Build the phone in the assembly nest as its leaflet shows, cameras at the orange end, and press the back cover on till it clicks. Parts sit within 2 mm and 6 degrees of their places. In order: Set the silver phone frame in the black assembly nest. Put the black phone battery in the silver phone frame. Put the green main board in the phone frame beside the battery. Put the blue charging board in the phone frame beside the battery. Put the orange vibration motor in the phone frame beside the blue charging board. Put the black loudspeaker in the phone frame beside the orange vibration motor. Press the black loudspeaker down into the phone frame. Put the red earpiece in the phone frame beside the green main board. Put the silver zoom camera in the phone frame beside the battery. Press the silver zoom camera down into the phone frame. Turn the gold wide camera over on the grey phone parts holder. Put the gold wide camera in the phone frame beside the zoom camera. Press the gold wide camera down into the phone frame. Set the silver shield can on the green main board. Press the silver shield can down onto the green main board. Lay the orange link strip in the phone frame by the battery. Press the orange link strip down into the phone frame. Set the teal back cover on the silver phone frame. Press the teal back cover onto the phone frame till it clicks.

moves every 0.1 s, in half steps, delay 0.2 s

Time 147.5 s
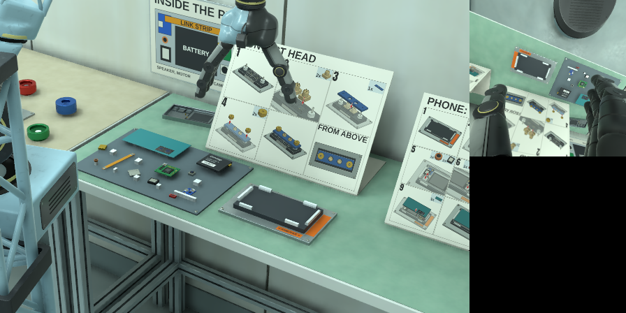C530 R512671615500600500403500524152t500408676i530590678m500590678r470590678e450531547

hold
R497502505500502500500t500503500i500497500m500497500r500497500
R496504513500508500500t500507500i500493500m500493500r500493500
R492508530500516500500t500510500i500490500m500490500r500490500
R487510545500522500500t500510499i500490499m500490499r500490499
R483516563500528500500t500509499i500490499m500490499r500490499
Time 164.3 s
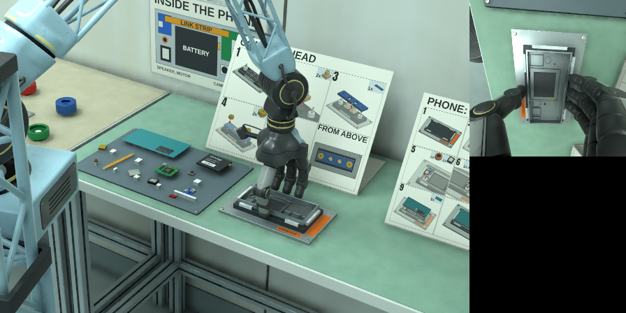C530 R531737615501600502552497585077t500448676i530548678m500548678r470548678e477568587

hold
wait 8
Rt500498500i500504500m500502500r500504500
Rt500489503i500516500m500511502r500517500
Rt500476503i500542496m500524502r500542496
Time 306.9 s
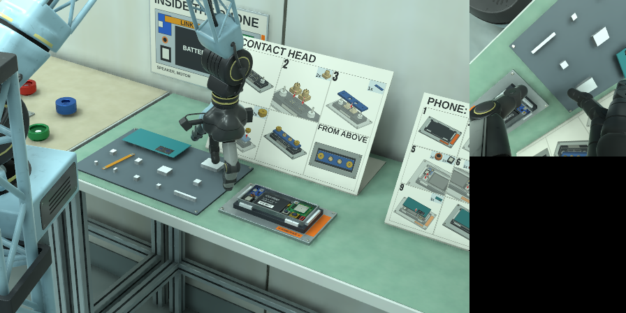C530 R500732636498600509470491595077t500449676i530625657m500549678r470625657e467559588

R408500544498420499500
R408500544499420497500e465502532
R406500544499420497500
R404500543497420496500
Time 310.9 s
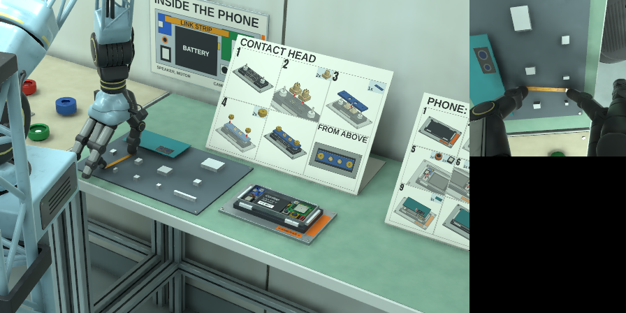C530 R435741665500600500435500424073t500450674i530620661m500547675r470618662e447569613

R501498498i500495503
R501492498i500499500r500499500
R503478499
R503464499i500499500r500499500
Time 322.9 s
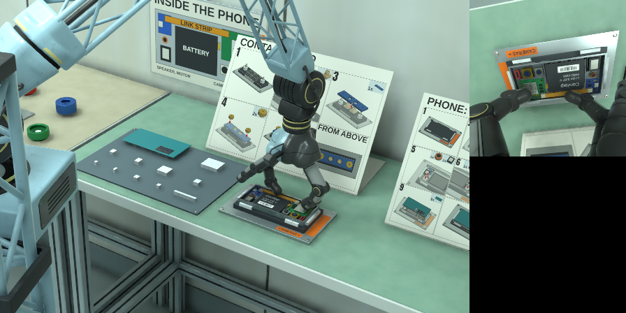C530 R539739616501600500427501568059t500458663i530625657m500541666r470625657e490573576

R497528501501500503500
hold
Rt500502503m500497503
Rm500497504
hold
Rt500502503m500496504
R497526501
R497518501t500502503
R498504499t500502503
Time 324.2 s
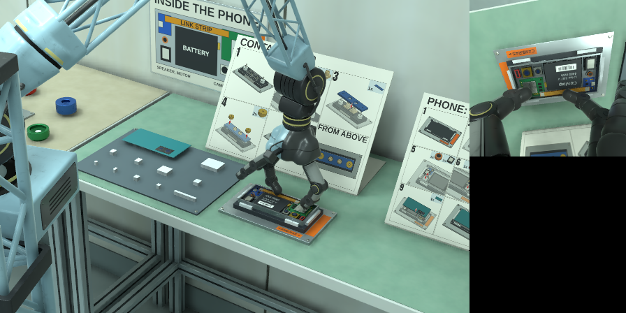C530 R539737617500600500427500568056t500459668i530625657m500538671r470625657e489571574

R411486542500514500500t500499499m500502498
R404494547500518500500m500501498
R403498554499520502500
R406500557499522502500
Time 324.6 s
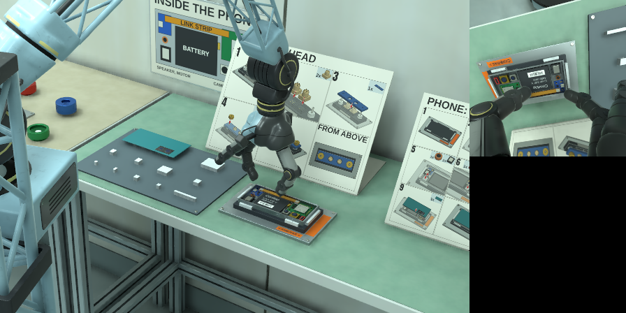C530 R523732624501600500432500574062t500456670i530625657m500541672r470625657e480564579

R410502559500522500500
R410500563500526500500e434494559
R413500567500528500500e432498558
R415500570499530502500e433502557
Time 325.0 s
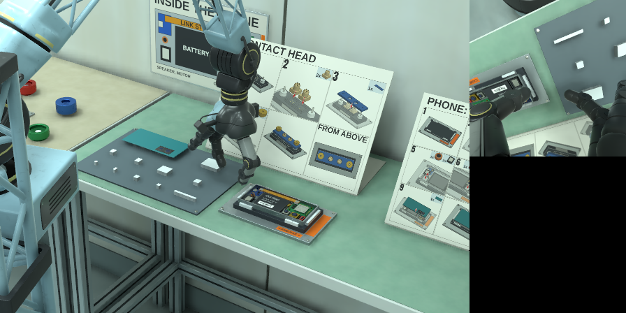C530 R503731636501600500445500584062t500456669i530625657m500541671r470625657e468561590

R419500572499532502500e434504555
R422500576502534501500e432508554
R424502579502536501500
R428502581500540500500
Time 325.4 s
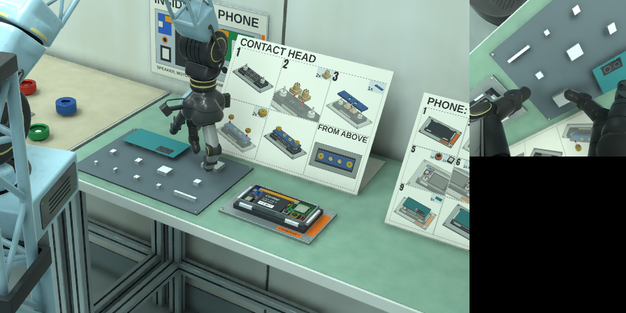C530 R488731648500600499463501593062t500456669i530625657m500541671r470625657e454561602

R431500584500544500500
R432502587500546500500
R437504585500550500500
R445508578500554500500
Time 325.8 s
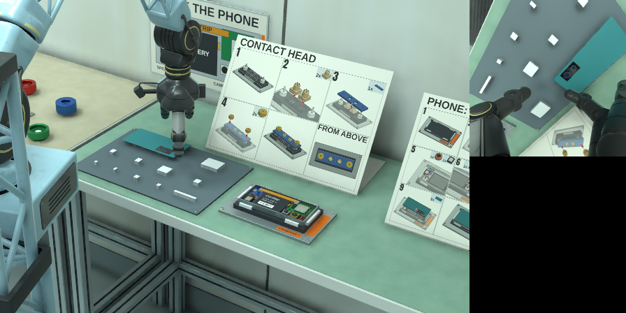C530 R471731668500600500496500600062t500456669i530625657m500541671r470625657e439564613

R456508570502558501500
R468512553502552501500
R477514538502542501500
R485514522501528498500
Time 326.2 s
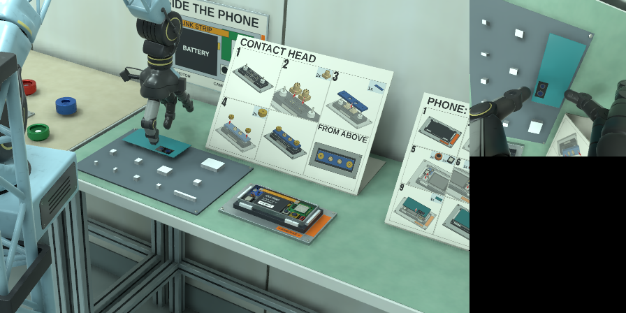C530 R461733683500600499536501593062t500456669i530625657m500542671r470625657e424571623

R493510510501516498500
R499506502500508500500
hold
hold
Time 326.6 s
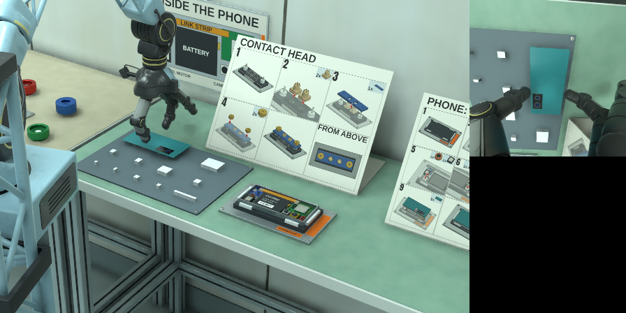C530 R458736687500600499552500585062t500456669i530625657m500542671r470625657e419575627

hold
hold
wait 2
R500510500
R502520501
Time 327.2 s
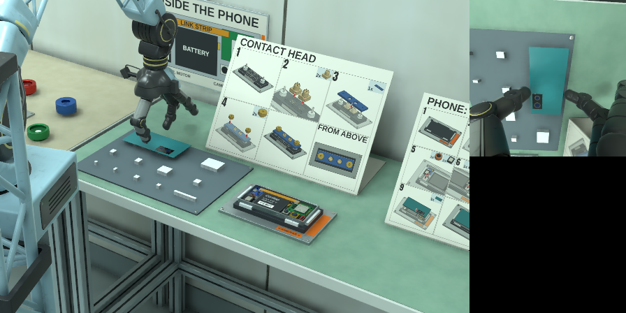C530 R458736687500600500553500585062t500456669i530625657m500542671r470625657e419575627

R502526501
R502522501
R501516498
R500510500
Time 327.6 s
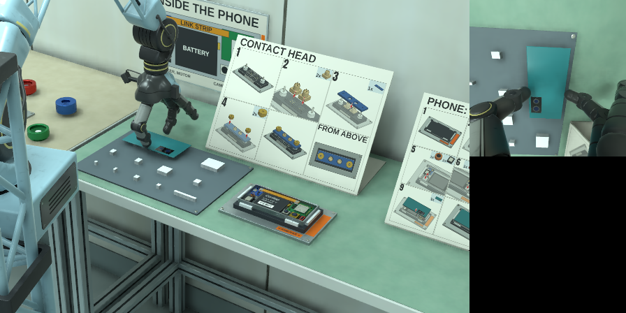C530 R458740688500600499553501585062t500456669i530625657m500542671r470625657e420578628

R500506500
Rt500501497
Rt500504492
R500504500
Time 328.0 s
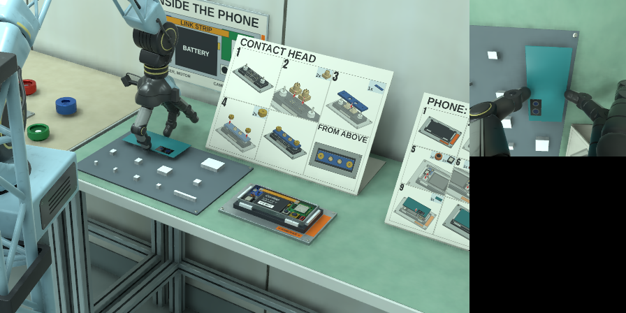C530 R459741687500600499553501585061t500457669i530625657m500542671r470625657e420579629

Rt500504494
Rt500502501i500499500m500498500r500499501
Rt500500505i500495504m500494499r500494505
R500500500500498500500i500493506r500493506
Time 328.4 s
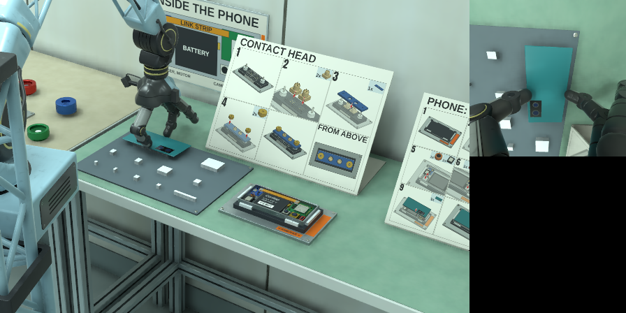C530 R459742687500600500553500585059t500460662i530625657m500542671r470625657e420579629

Rt500501503i500493506m500494498r500493506
R500502500500500500500t500503500i500492506r500492506
R500502500i500492506r500492506
Ri500492505r500493505
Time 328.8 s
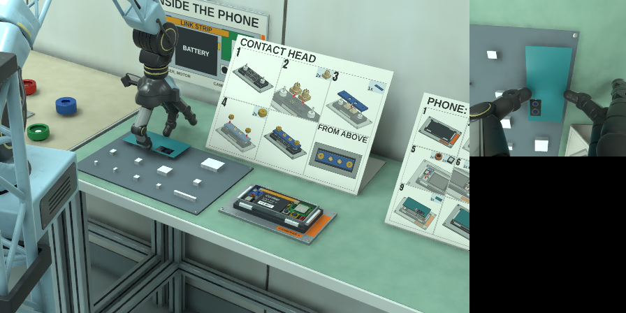C530 R459741688500600500552500585057t500459667i530618663m500539670r470618663e420579629

Ri500492505m500496499r500493504
hold
Rr500496502
hold
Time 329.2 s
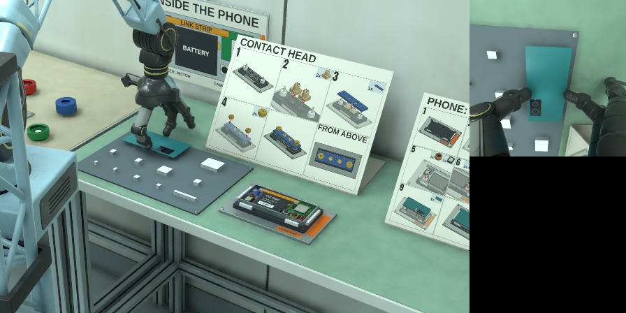C530 R459741688500600500552500585057t500459666i530609669m500539669r470610668e420579629

R500500500
R500496500
R499488497
R498474495
R499462488
R499460466
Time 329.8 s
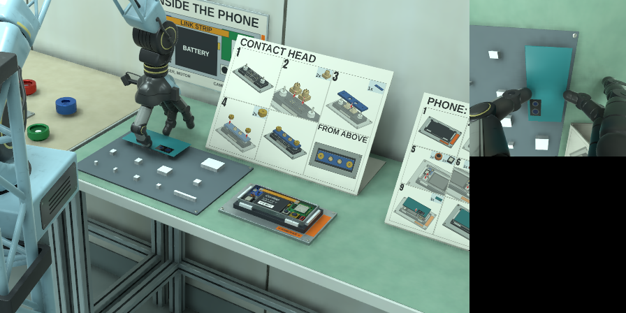C530 R459740687500600500552500585057t500459666i530606670m500539669r470606670e420578629

R500462440
R501470414
R502476399
R503484393
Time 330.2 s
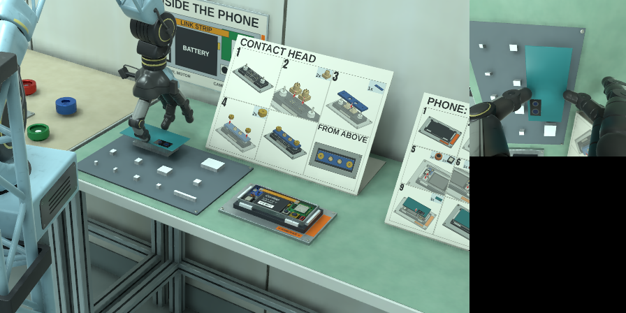C530 R458732679500600500553500585056t500459666i530606670m500539669r470606670e420570623

R505488392e516456457
R512494391e523462458
R516496392e531466457
R525498392e539470456
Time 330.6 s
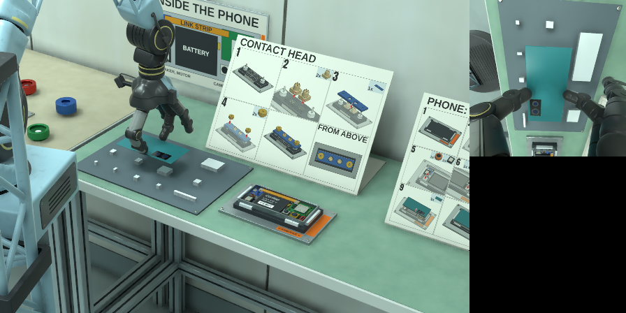C530 R459729656500600501552499585056t500459666i530606670m500539669r470606670e423559613

R530498395
R538500398
R545500402
R557500408
